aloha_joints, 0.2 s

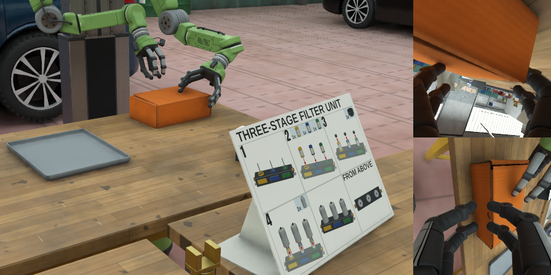R joints -70 -48 54 93 -4 -100 98, 318 32 126, 62 3 -79, 79 3 62, 14, tips 19 -15 147, 18 15 147, -18 15 147, -18 -14 147. L joints 11 -7 32 61 87 -101 -127, 516 70 88, 23 -80 -56, 83 46 -31, 106, tips 18 60 147, 18 -62 147, -18 -60 147, -18 60 147. Torso joints 792. Base. Camera 2053 -1068 602, -75 58 -33, 60 80 3
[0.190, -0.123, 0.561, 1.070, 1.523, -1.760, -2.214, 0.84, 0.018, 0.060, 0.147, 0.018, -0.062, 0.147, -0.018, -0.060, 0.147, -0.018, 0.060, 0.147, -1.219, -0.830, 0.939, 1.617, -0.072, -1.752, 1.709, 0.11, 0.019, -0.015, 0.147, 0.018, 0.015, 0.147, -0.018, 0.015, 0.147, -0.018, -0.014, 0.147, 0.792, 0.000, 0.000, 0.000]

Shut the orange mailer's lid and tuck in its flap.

[0.192, -0.131, 0.551, 1.084, 1.514, -1.753, -2.273, 0.71, 0.018, 0.060, 0.147, 0.018, -0.056, 0.147, -0.018, -0.060, 0.147, -0.018, 0.060, 0.147, -1.226, -0.836, 0.948, 1.624, -0.062, -1.771, 1.718, 0.10, 0.019, -0.015, 0.146, 0.018, 0.015, 0.147, -0.018, 0.015, 0.147, -0.018, -0.014, 0.147, 0.792, 0.000, 0.000, 0.000]
